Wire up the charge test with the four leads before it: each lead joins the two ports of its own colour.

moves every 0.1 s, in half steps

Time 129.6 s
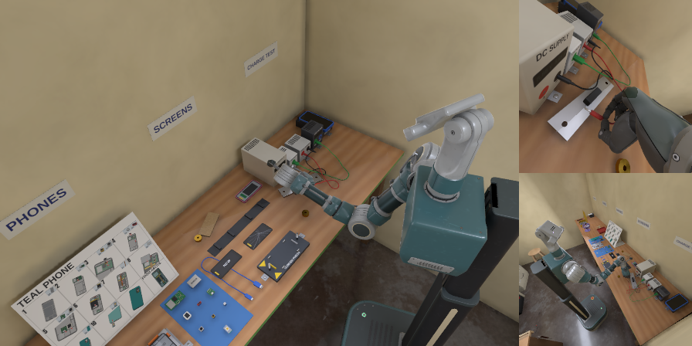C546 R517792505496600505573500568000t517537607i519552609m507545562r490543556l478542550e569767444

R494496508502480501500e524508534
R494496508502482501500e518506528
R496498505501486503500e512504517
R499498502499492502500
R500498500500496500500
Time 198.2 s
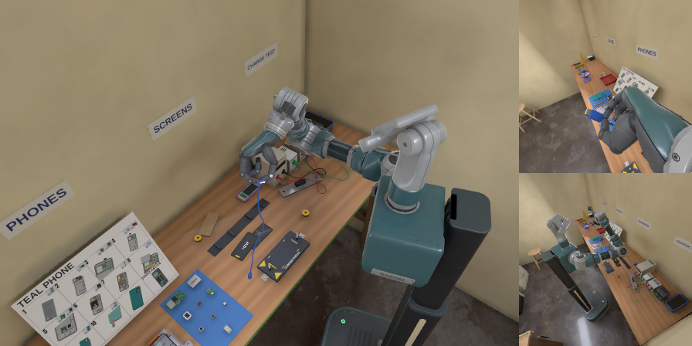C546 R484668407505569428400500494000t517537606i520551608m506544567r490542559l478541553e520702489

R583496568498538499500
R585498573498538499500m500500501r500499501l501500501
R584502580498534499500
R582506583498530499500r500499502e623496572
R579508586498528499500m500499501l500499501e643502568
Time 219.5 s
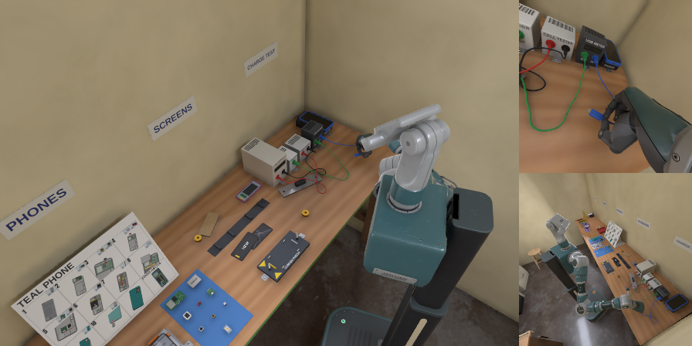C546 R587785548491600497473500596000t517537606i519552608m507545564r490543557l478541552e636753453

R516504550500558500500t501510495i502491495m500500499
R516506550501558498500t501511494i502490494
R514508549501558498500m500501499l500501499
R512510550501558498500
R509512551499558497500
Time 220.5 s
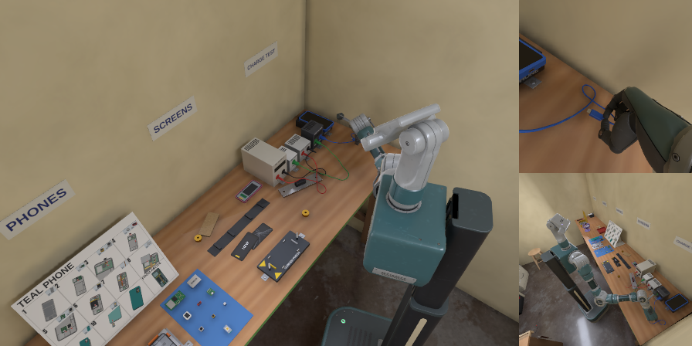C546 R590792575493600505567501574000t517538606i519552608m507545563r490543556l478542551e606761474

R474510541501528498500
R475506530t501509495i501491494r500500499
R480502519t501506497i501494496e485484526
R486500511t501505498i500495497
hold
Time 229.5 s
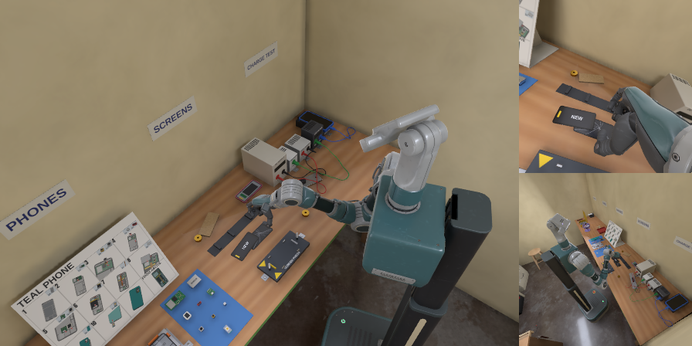C546 R472774452482597481427500569026t516518607i516576608m506543574r490540566l479539559e570773454

R410540411505468498500e434480522
R421548418503470499500e448482517
R437552432500476500500e460488505
R460548454e480492506
R478538472e491494514
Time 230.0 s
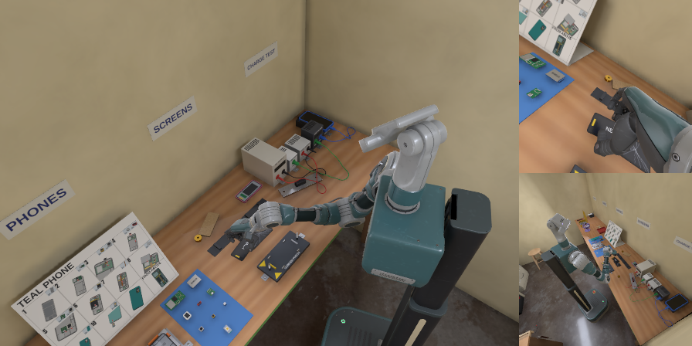C546 R456786436487597480415500553026t516518607i516576608m506543574r490540566l479539559e557769457

R491526487e500496513
R496518494499498502500
R499508497
hold
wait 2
Rt501498504i499503506
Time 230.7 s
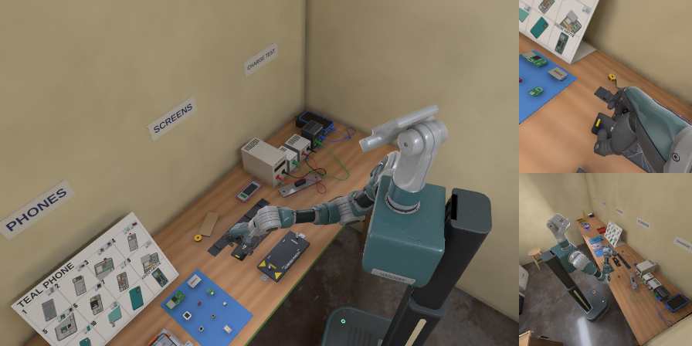C546 R455789435487597480415499553027t516518607i516576608m506543574r490540566l479539559e557769458

Rt502491513i498512514
Rt501480516i498522515
Rt501474512i500524509
Rt498480504
Rt498490500i501506500
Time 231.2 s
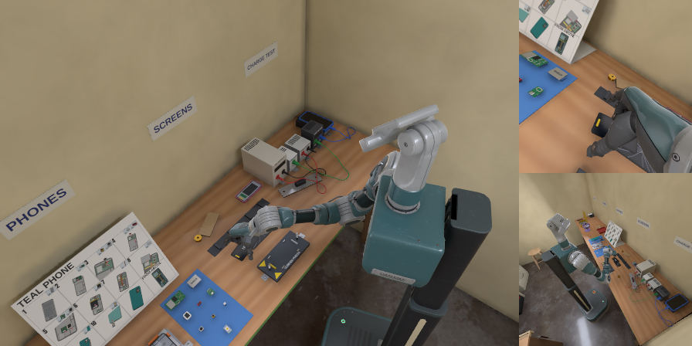C546 R455789435487597480415499553069t517490624i515605624m506543574r490540566l479539559e557769458

Rt498496499
hold
Rt500506501i500498501
R501500498t500511501i500493501
R499502497t500513501i500488501
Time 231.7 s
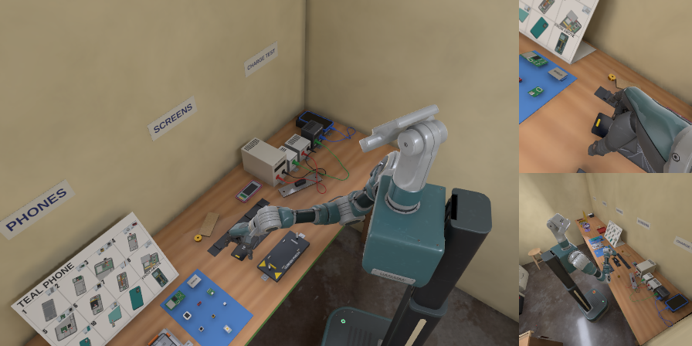C546 R455789435487597480415499553059t515497624i515599625m506543574r490540566l479539559e557769458

R498506499501502498500t500511500i500487500
R497508501t500504501i500496501m500500499
R497510501t500501500i500499500m500501500
R496512503503500499500t500502500i500498500m500501500
R496516503504502497500t500508500i500492500m500500499r500500499l500500499
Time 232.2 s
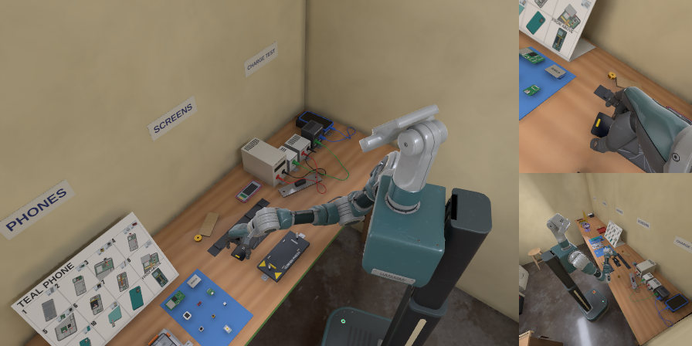C546 R454792436488597481416500554047t516504625i515589626m506544574r490540566l479539559e557769458

R497518501t500512500i501489500m500500497r500500497l501500497
R498518499504502497500t500499500i500501500m500499500r500500501l500500501
R500518500i500504499r500500501
R498516499m500500502l500500502
R501516498501500498500
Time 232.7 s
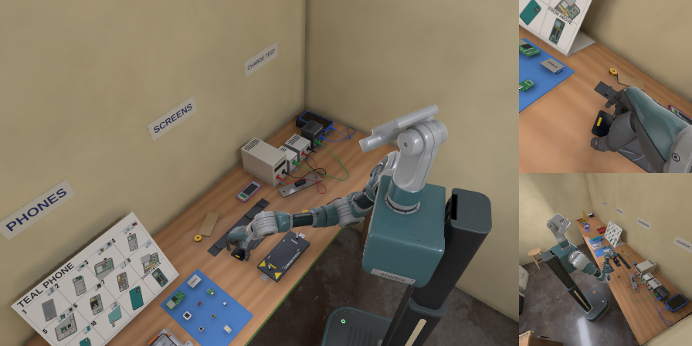C546 R453797436489598483416501555045t515505625i515588625m506543574r490540566l478539560e557769457

R501510498
R502506496503500499500
hold
R501502498
hold
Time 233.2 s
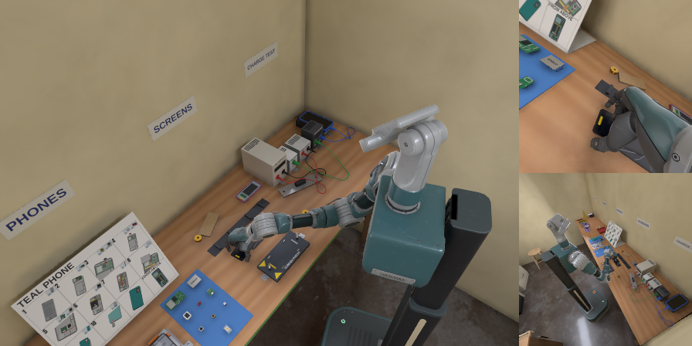C546 R453798436490598484416501555046t516505625i515588625m506544574r490540566l478539560e557769456

Rt499500499
hold
Rt499501499
R501500498
hold
Rt500505501i500495501
Rt500510501i500490501
Rt500504501i500497501
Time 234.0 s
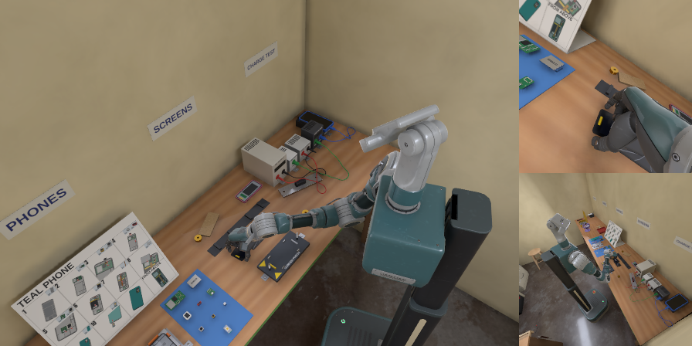C546 R453798436490598484416501555039t515509624i515582626m506544574r490540566l478539560e557769456

Rt500506500i500495500m500500499r500500499l500500499
Rt500510499i500491499m500500497r500500497l501500497
Rt500512499i500490499
Rt501513499i501489499m500500497r500500497l501501497
Rt501511499i501490499m500500497r500500497l501501497
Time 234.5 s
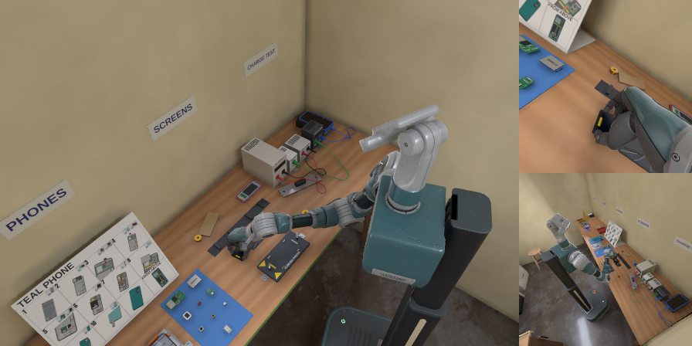C546 R453798436490598484416501555024t516520624i516573625m506544571r490540562l479539556e556769456

Rt501510499i501491499m500500497
Rt500507499i500494499m500500497r500500497l500500498
Rt500504499i500497499m500500497l500500498
Rt500503500i500499500m500500497r500501498l500501498
Rt500501500m500500499l500501500
Ri499500500m500500501r500501501l500500501
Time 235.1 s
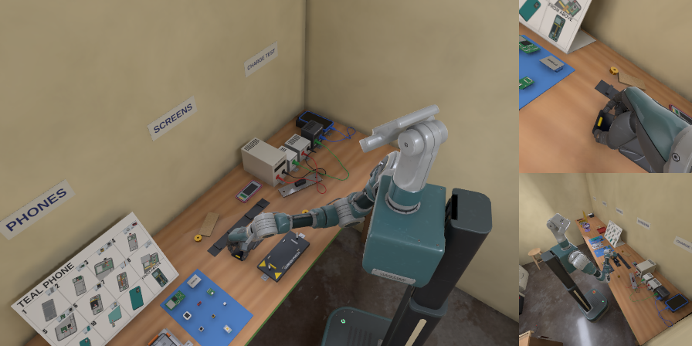C546 R453798436490598484416500555023t516520624i516573625m506544566r490541559l479541553e557769456

Rt499500500i500501500m500500503r500500502l500500502
Rm500500503r500500503l500499503
Rt500499500m500500503
Ri500502500r500500502
Rm500500502r500500502l501500501
Rt499500500i499500500l501500501
Rt500505499i500495499
Rt500509499i501491499m500500497r500500497l500501498
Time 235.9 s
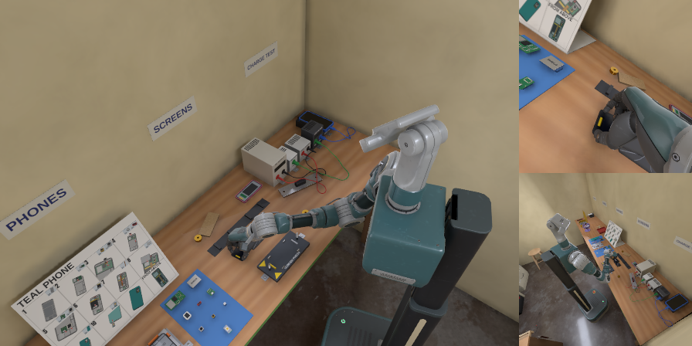C546 R453798436490598484416500555023t516520624i515573625m506544571r490541563l479540557e556769456

Rl500500498
Rm500500497l500500498
Rt500509498m500500497r499500497l500501498
Rm500500497l500501498
hold
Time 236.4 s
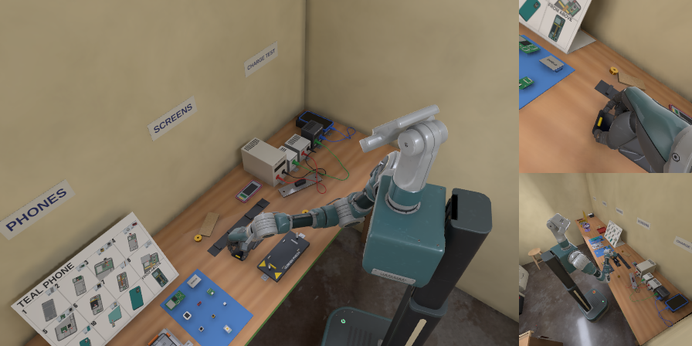C546 R453798436490598484416500555023t516520624i516573625m506544565r490541558l478541553e557769456

Rm500500497r500501498l500501498
hold
hold
R500502496m500501499r500501499l500500499
R497502492
R491502487498502499500e485496499
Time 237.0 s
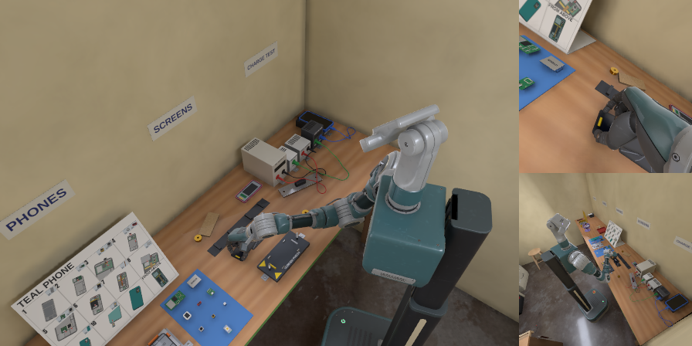C546 R453798436490598484416500555024t515520624i516573625m506545563r490542556l478542551e556769456

R485502480e479492503
R483502476500504500500e472488507
R479502474500504500500e467484509
R475502473500504500500e462482506
R474500470500504500500e463486494
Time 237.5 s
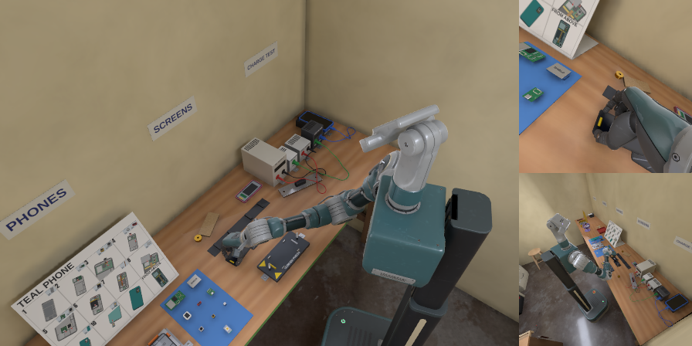C546 R447798431489598484418500558024t515520624i516573625m506545563r490542556l478542551e549766457

R473500467501504498500
R472500467500504500500
R472500467498504499500t500506499i500495499r500501499
R474500470498504499500t500504499i500496499m500500501r500501500
R476500471500504500500t500503500i500497500m500500502r500500501l501500501
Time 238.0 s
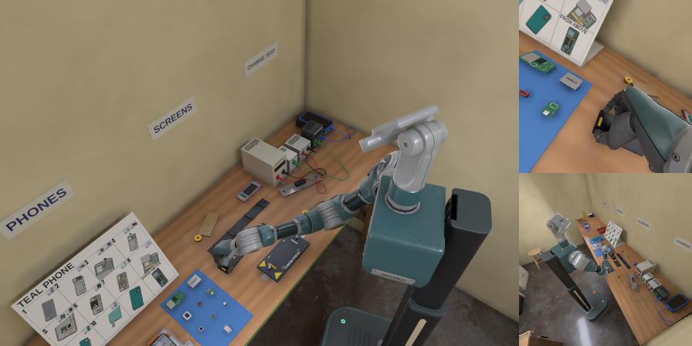C546 R440798423489598484421501561024t515520624i515573625m506545563r490543556l478542551e541764451

R477500474500504500500t500502500i500498500m500500503r500499502l501499502
R481500475500504500500t500504500i500497500r500499502
R483500481t500505499i501496499m500500501
R489500486500502500500t500503500i501498500
R494500490500502500500
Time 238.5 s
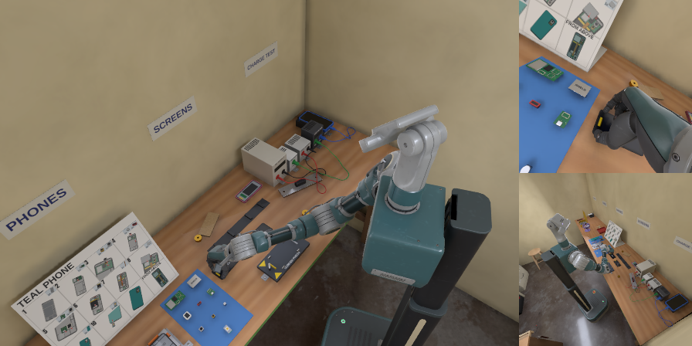C546 R436798419489598484422501563024t515520624i516573625m506545566r490542558l478541553e536762445

R498500495m500499501r500500501l500500501
hold
hold
Rt500501500i500499500m500500501
R501498498t500495500i500505500m500500504r500499503l501499502
Rt499489500i499511500m500500506r500498504l501498503
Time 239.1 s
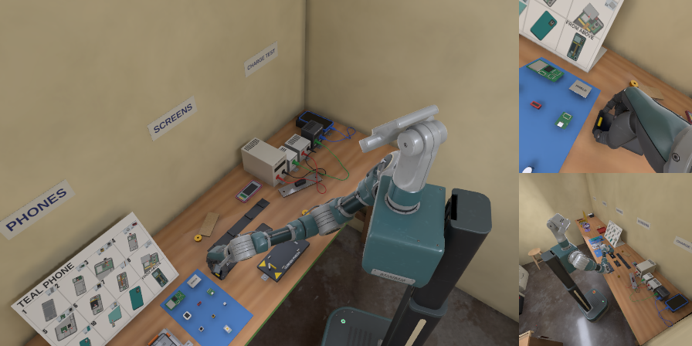C546 R435798418488598485423501563024t515520625i516573625m506544568r490542560l478540554e536762445

Rt499498500i499502500m500500506r500499503l500499502
R501492498t500496500i500504500m500500504r500500502l500500502
R501484498r500500502l500500502
R504464497t500491500i500509500
R508444497496500503500t500487500i500513500r500500502l500500502e494494513
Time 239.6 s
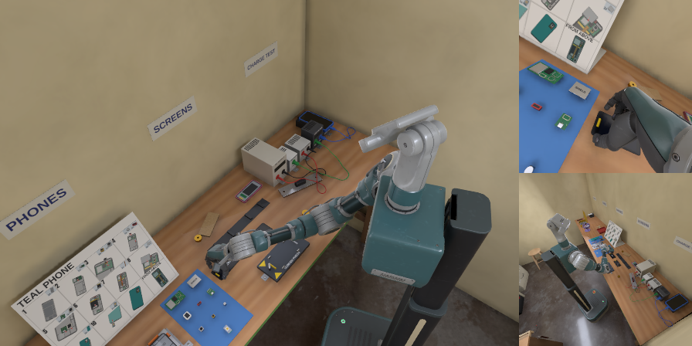C546 R436795418489598484423501563037t515511625i515583626m506544574r490540564l478539558e535762445

R526422497489504510500t500483500i500516500r500500502e515504520
R548410496480506519500t500483499i500516499e533512538
R572410492473508525500t500487498i500512498e550512559
R587418488472508527500e562518556
R595426485472508527500e575526533
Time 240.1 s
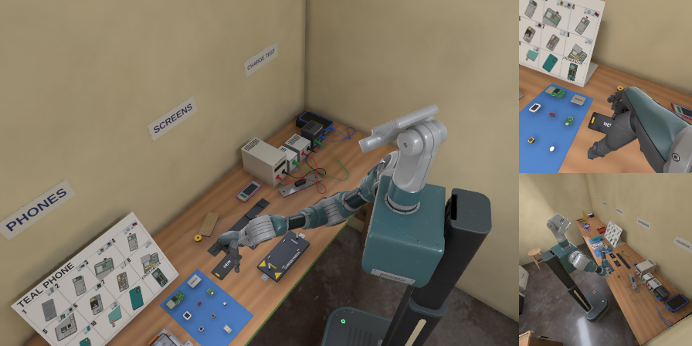C546 R448773416471591469426499567070t515489623i515605624m506544574r490540566l478539559e545764456

R595430485472508527500e582530514
R586434487476506522500e573522506
R571440490481506517500e555516502
R549454490489504510500
R528468491
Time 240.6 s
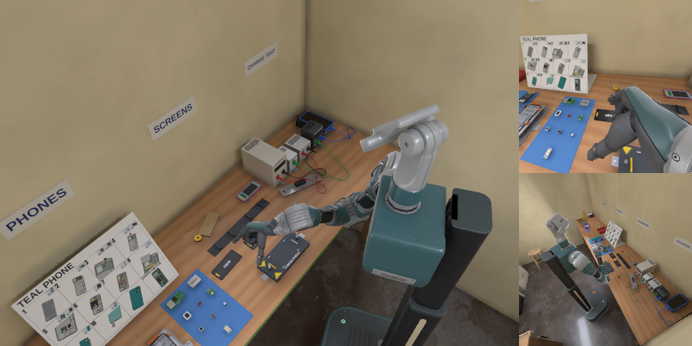C546 R467757413454577456430500572071t515488623i515605624m506544574r490540566l478539559e560770457

R516480494
R509486495
R506492496
hold
hold
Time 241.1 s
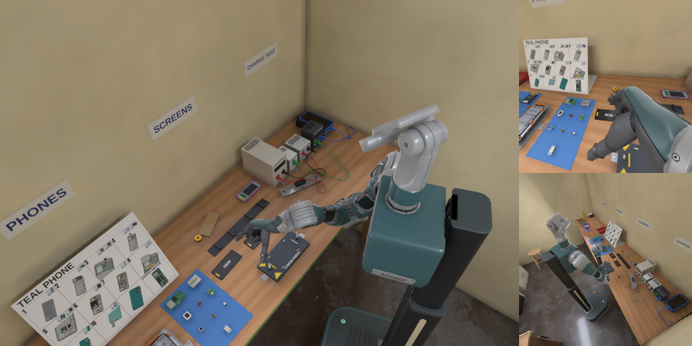C546 R469753413454577455430500572071t515488623i515605624m506544574r490540566l478539559e559770457

hold
hold
R501500498
hold
hold
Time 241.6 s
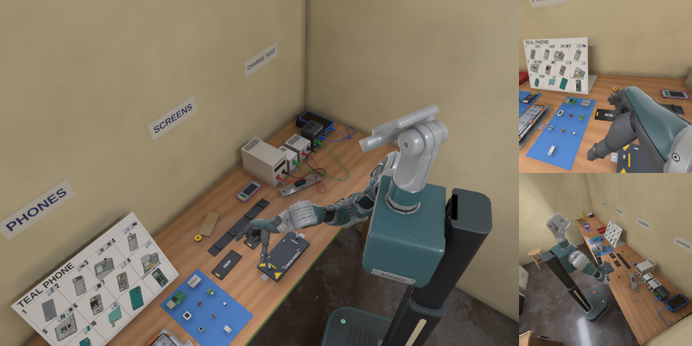C546 R469753413454577455430500572071t515488623i515605624m506544574r490540566l478539559e559770457

hold
hold
hold
hold
hold
